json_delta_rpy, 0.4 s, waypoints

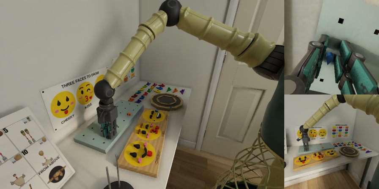R 819 -273 46, 0 0 -100, 84 -54 0, 22. Base. Camera 751 277 510, -15 -89 -43, -99 17 0

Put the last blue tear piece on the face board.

{"arm": {"position": {"x": -0.1, "y": -0.3, "z": 1.4}, "rotation": {"roll": 0.0, "pitch": -0.1, "yaw": 0.0}, "grip": 0.07}, "base": {"forward": 0.1, "left": 0.0, "turn_left": 0.0}}
